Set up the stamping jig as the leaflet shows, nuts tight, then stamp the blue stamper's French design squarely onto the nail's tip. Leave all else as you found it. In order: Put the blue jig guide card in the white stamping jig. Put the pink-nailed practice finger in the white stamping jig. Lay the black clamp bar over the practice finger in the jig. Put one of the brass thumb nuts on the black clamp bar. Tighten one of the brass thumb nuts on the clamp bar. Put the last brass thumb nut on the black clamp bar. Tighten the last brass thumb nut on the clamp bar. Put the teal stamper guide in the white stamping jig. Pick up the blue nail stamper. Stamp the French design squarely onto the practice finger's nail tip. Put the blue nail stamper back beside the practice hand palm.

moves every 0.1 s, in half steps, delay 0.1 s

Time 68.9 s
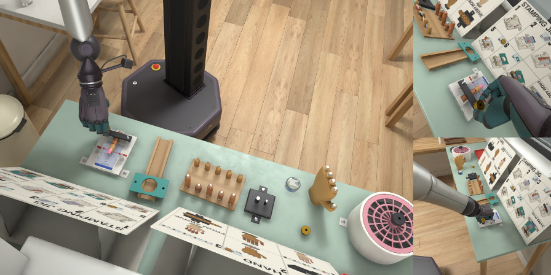C557 R441719399500600499517499401012t516528624i515564625m507545569r490542562l479541556e416597476

Rt494498500i506502500
Rt487502500i512498500
Rt484507500i515494500
Rt488508500i510493500
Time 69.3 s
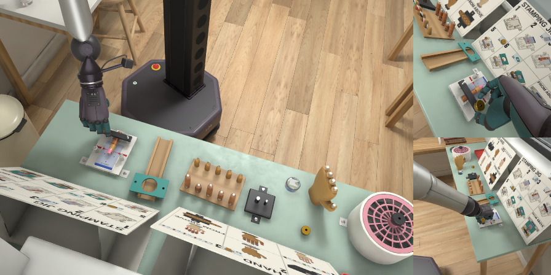C557 R442719399500600499517499401015t508526624i524566625m506545569r490542562l479541556e416597476

Rt497509500i503492499
Rt505510499i497490498
Rt508511499i494489498
Rt509507500i495493499
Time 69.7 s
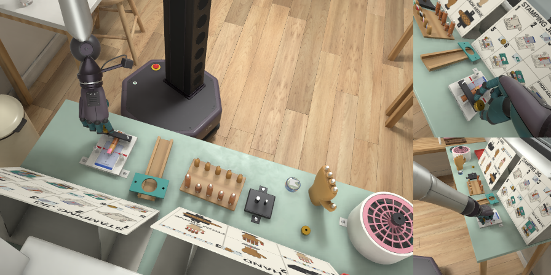C557 R441719399500600499516499401002t502534624i529557624m506545569r490542562l479541556e416597476

Rt509506499i495494498
Rt510506499i495495497
Rt511507498i495495497
Rt511507498i494495497
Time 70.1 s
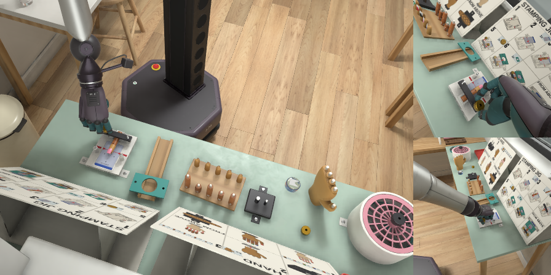C557 R441719399500600499517499401005t504532624i526559625m506545569r490542562l479541556e416597476

Rt512508497i494494497
Rt511509497i494493497
Rt510510497i495492497
Rt508511497
